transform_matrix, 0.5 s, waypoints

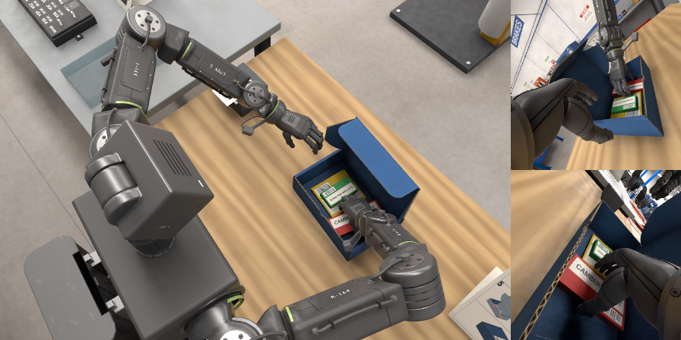R 498 -41 829, 7 -1 -100, 18 98 0, 70, tips 13 -2 104, 18 81 105, 3 81 105, -10 81 102, -24 81 90. L 479 157 959, 17 -28 -95, -49 81 -33, 57, tips 13 -4 105, 18 -74 105, 3 -74 105, -11 -74 102, -23 -75 92. Base. Camera 89 -294 2034, 21 39 -90, 84 -54 -4
right matrix: -0.981 0.180 0.066 0.498 0.180 0.984 -0.013 -0.041 -0.068 -0.001 -0.998 0.829; gripper: 0.070; thumb: 0.013 -0.002 0.104; index: 0.018 0.081 0.105; middle: 0.003 0.081 0.105; ring: -0.010 0.081 0.102; little: -0.024 0.081 0.090
left matrix: -0.856 -0.488 0.172 0.479 -0.517 0.810 -0.277 0.157 -0.005 -0.326 -0.945 0.959; gripper: 0.057; thumb: 0.013 -0.004 0.105; index: 0.018 -0.074 0.105; middle: 0.003 -0.074 0.105; ring: -0.011 -0.074 0.102; little: -0.023 -0.075 0.092
base: 0.000 0.000 0.000

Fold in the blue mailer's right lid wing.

right matrix: -0.981 0.181 0.066 0.498 0.180 0.984 -0.013 -0.041 -0.068 -0.001 -0.998 0.829; gripper: 0.052; thumb: 0.013 0.009 0.104; index: 0.017 0.071 0.105; middle: 0.003 0.072 0.105; ring: -0.010 0.072 0.102; little: -0.024 0.071 0.092
left matrix: -0.856 -0.488 0.173 0.480 -0.517 0.810 -0.277 0.156 -0.005 -0.326 -0.945 0.959; thumb: 0.012 -0.004 0.105; middle: 0.003 -0.075 0.105; little: -0.023 -0.076 0.092
